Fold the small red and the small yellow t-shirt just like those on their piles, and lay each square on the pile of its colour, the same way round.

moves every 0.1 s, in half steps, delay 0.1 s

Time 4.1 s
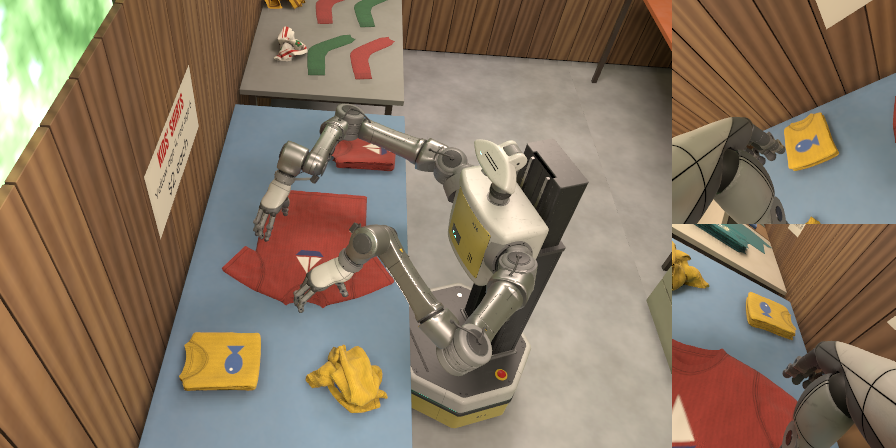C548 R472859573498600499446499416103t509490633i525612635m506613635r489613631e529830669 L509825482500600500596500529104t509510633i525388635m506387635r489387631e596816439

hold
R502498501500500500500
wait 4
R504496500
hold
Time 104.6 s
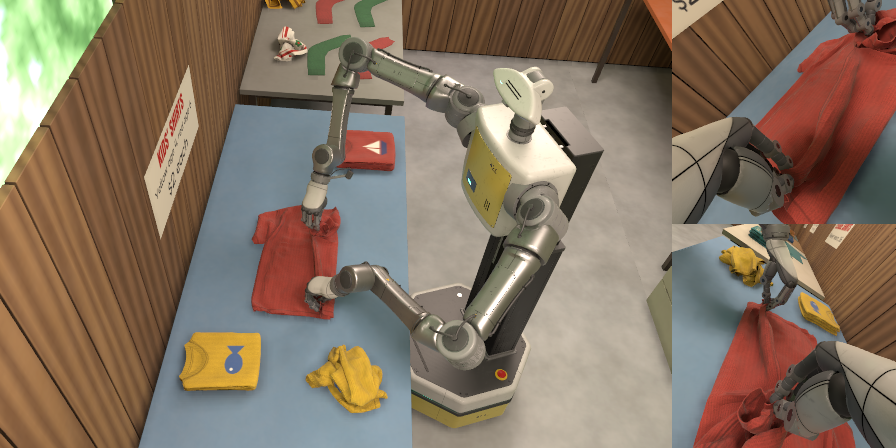C548 R503878591500600500461500408000t520555630i527565637m507558635r489554632e534769677 L509886518500600499591499459000t520443629i527434637m505444634r489446631e597824447

R478530500499510502500t504531479 L493508500500498500500t503473482
R484528499500508500500t504531479 L494508498t503473482
R488524500500506500500t504531479 L496508500t503473482e491500506
R491518499499506502500t504531479 L497506501t503473482e494500506
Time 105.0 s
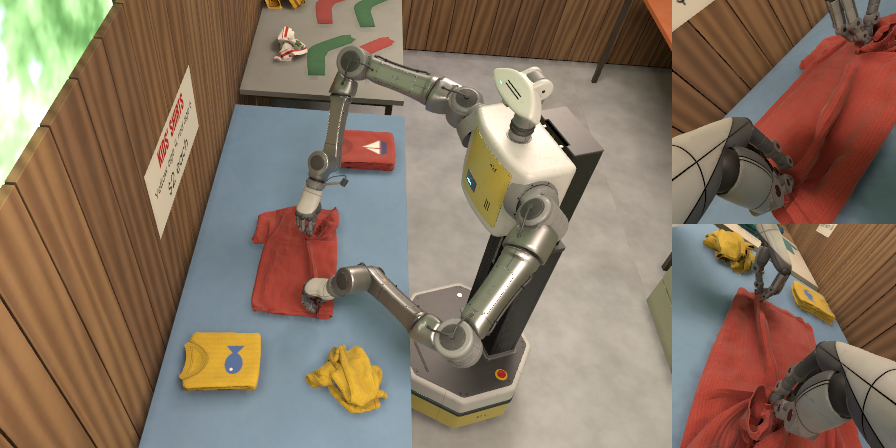C548 R498885592500600500455500411000t520555630i527565637m507558635r489554632e532778676 L507888518501600499592499460000t520443629i527434637m505444634r489446631e595825449

R496512500t504531479 L498504499t503473482e497502505
R497506501502502501500t504530479 Lt503473482e498502503
R500502500502502501500t504530479 Lt503473482
R503498499t504530480 Lt503473482
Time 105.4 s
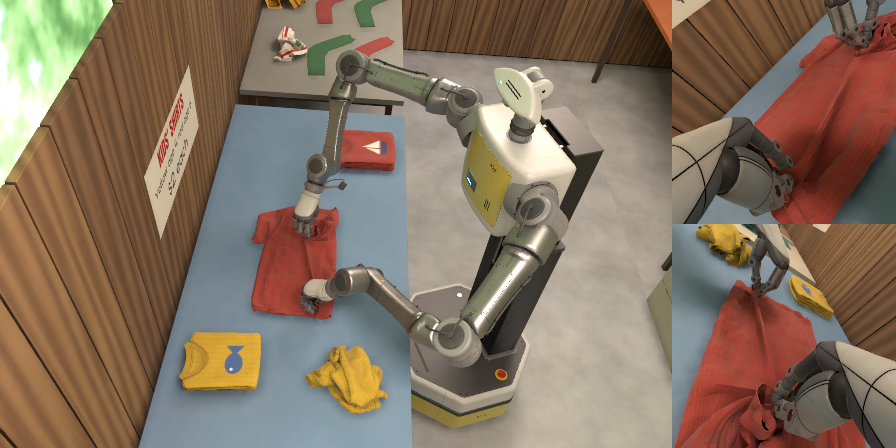C548 R497887592500600500453500412000t520555630i527565637m507558635r489554632e532780676 L506889518500600499592499460000t520443629i527434637m505444634r489446631e595825449

Rt504531480 Lt503473482
Rt504531480 Lt503473482
Rt504531480 Lt503473482
Rt504531480 Lt503473482
Rt504531480 Lt503473482
Rt504530480 Lt503473482
Rt504530480 Lt503473482
Rt504530480 Lt503473482
Rt504530480 Lt503473482
Rt504530480 Lt503473482
R504494500t504530480e495492492 L506498499t503473482
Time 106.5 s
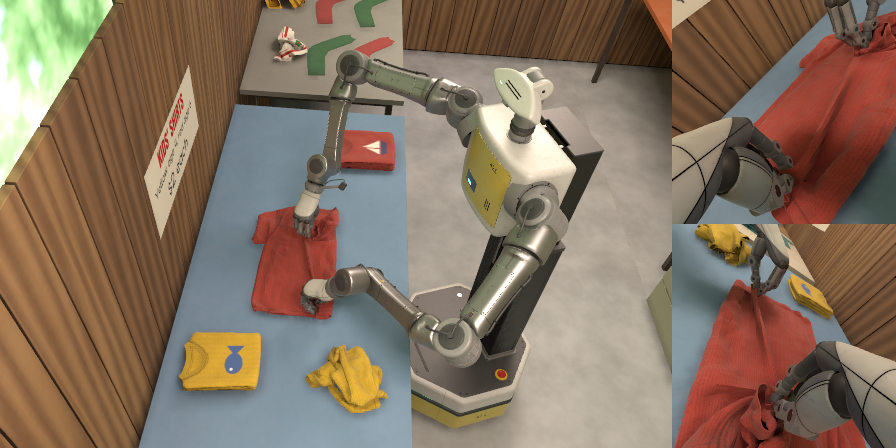C548 R497887592500600500453500412000t520555630i527565637m507558635r489554632e532780676 L506889518500600499592499460000t520443629i527434637m505444634r489446631e595825449

R507488500500502500500t504530480 L508494498t503473482
R513482499t504530480 L510492499t503473482
R517476499500504500500t504530480 L510492499500498500500t503473482
R521472501500504500500t504530480 L513488499t503473482
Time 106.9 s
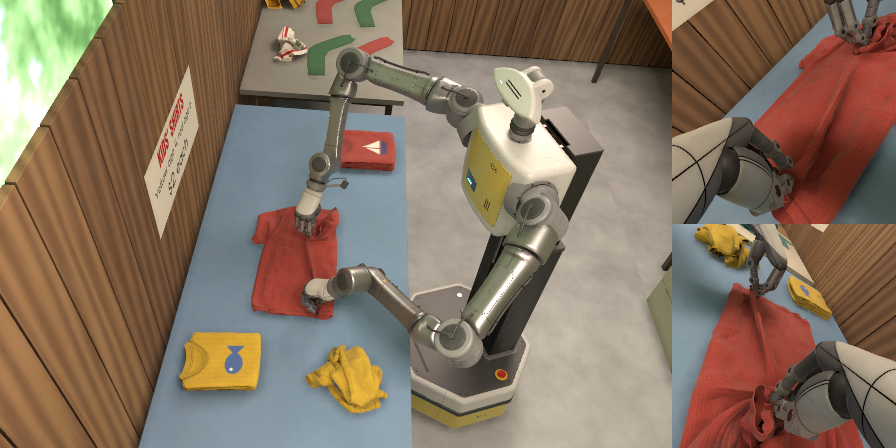C548 R499884592500600500452500412000t520555630i527565637m507558635r489554632e532776677 L508888518500600499592499460000t520443629i527434637m505444634r489446631e596825448

R523468501500504500500t504530480 L517486499t503473482
R529468499500504500500t504530480 L520486498t503473482
R532472499500504500500t504530480 L519488496t503473482
R533474500t504530480 L520488498t503473482
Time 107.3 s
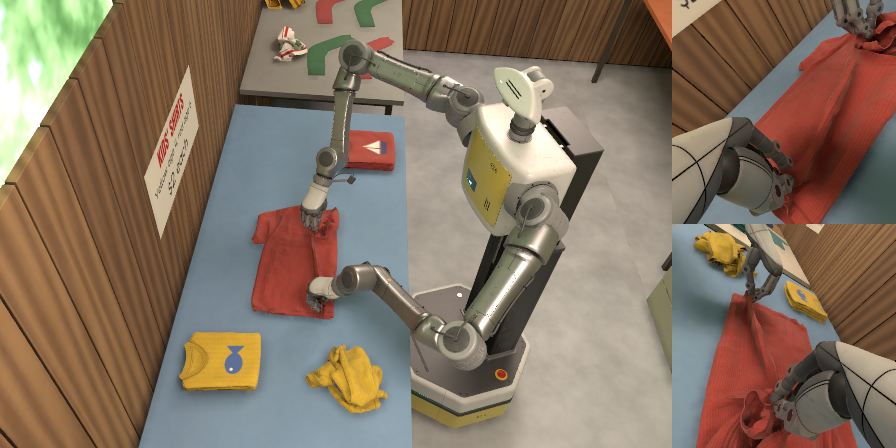C548 R505877592499600500449500414000t520555630i527565637m507558635r489554632e534771679 L511886517500600499592499461000t520443629i527434637m505444634r489446631e598824446

R535478501t504530480 L522488500t503473482
R538480500t504530480 L521490497500502500500t503473482
R540482500t504530480 L521490497500504500500t503473482
R540484500t504530480 L520492498t503473482
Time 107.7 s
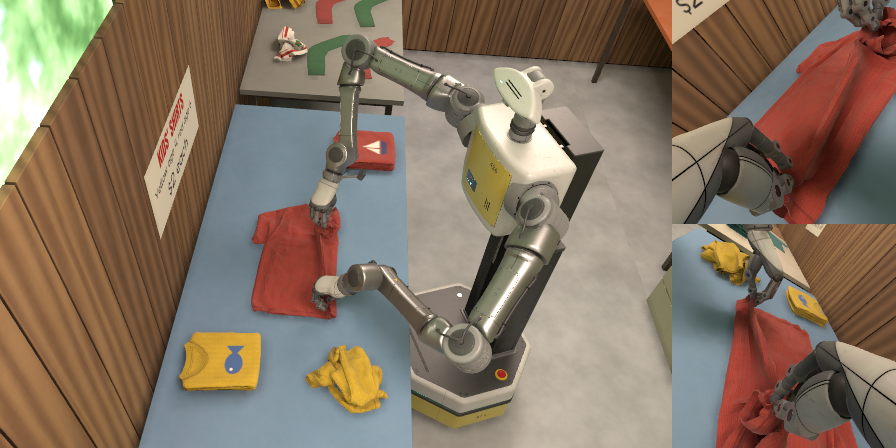C548 R512873592499600500449500414000t520555630i527565637m507558635r489554632e536768682 L515883517500600499591500459000t520443629i527434637m505444634r489446631e601823444

R539486499t504530480 L520492498500502500500t503473482
R539488499t504530480e501490498 L520494498500504500500t503473482
R540492500t504530480 L522496500t503473482
R539502499t504530480 L520500498t503473482
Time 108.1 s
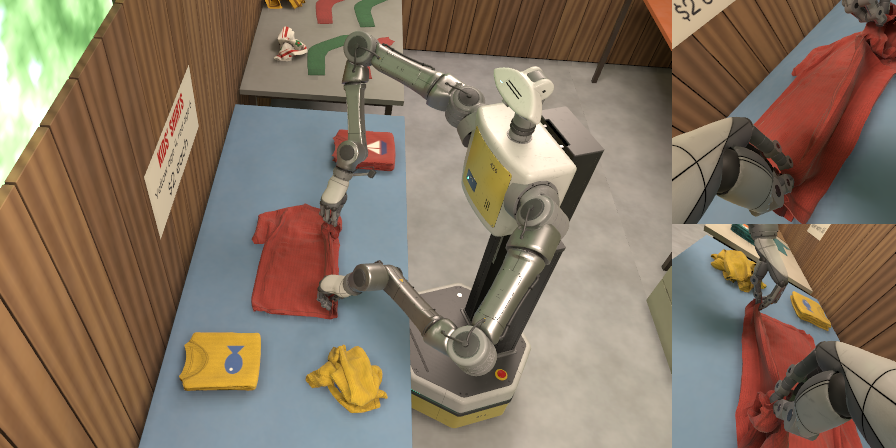C548 R520871592499600500449500414000t520555630i527565637m507558635r489554632e537767683 L519882517500600499590500457000t520443629i527434637m505444634r489446631e602823442

R539512499t504530480 L517502499t503473482
R534520498t504530480 L514506500t503473482
R530526498t504530480 L513510499t503473482
R518528497t504530480 L506510499t503473482
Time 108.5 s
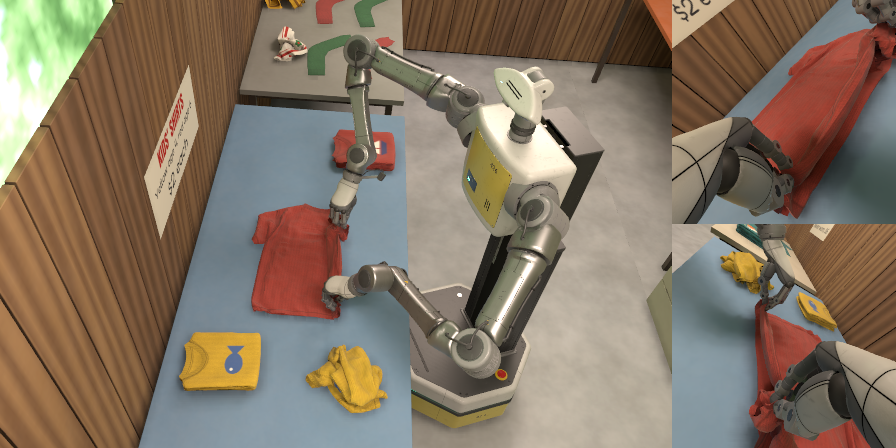C548 R528875592500600500449500414000t520555630i527565637m507558635r489554632e537772683 L522884517500600499590500457000t520443629i527434637m505444634r489446631e605824441

R503526499500502500500t504530480 L498510499t503473482e494500501
R486518500500504500500t504530480 L491508499t503473482
R471510501500504500500t504530480 L483504501t503473482
R464508501500504500500t504530480 L479502503t503473482
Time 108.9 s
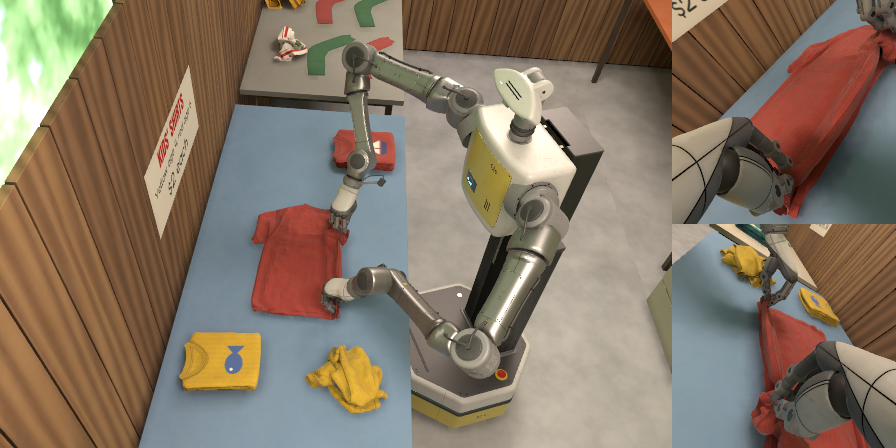C548 R525880591500600500447500415000t520555630i527565637m507558635r489554632e536776683 L520886517500600499590500457000t520443629i527434637m505444634r489446631e604824442

R463508502500506500500t504530480 L478504500t503473482
R466510502500506500500t504530480 L478506500t503473482
R466514502499506502500t504530480e492508490 L480506502t503473482
R467518500499506502500t504530480 L481508500500498500500t503473482
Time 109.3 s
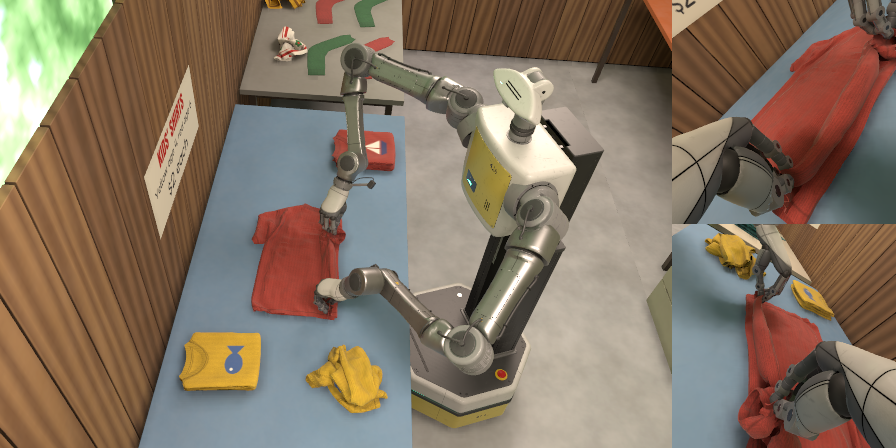C548 R517883592500600500444500417000t520555630i527565637m507558635r489554632e535777681 L515887517500600499590499457000t520443629i527434637m505444634r489446631e600825444

R469520500502506501500t504530480 L481510500500496500500t503473482
R473520502502508501500t504530480 L485508502t503473482
R478516500499506502500t504530480 L487508501499496502500t503473482
R486512500499504502500t504530480 L491506499t503473482
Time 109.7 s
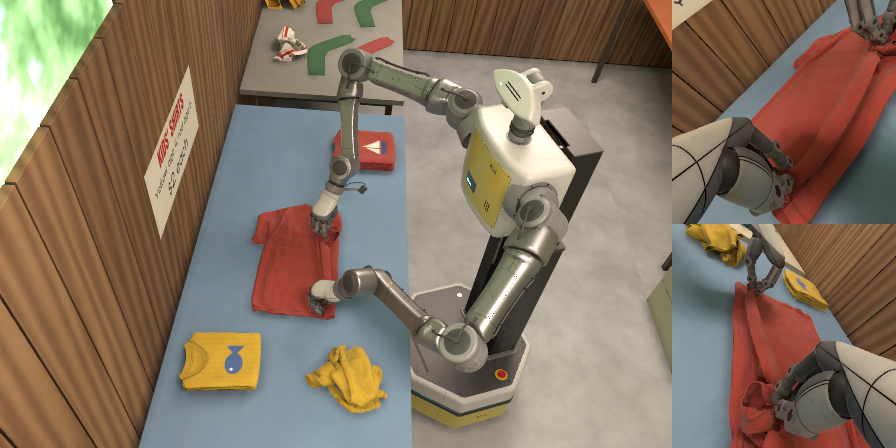C548 R511887592500600500440500420000t520555630i527565637m507558635r489554632e534780679 L511890517501600499591499459000t520443629i527434637m505444634r489446631e598826446

R490510501500504500500t504530480 L496504500t503473482
R496506500t504530480 Lt503473482
Rt504530480 L500500500t503473482
R502498501t504530480 Lt503473482
